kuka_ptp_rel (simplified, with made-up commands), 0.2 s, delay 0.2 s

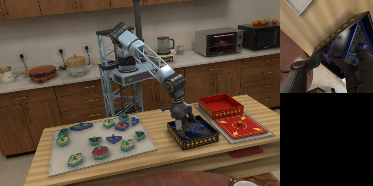R joints 35 57 39 77 -31 53 -114, 870 -146 89, 9 12 -99, -51 86 5, 14, tips 0 -20 176, 30 95 176, 0 17 178, -30 108 170. Torso joints 483. Base. Camera 1675 -869 782, -79 47 -39, 54 84 -9

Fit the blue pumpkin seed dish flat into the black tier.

PTP_REL {A1 3.44, A2 -3.29, A3 -0.79, A4 5.69, A5 0.74, A6 -2.18, A7 1.66}
GRIP(20.4)
SET_index({index_x 0.0, index_y 6.9, index_z -6.0})
SET_ring({ring_x 0.0, ring_y 5.0, ring_z -4.7})
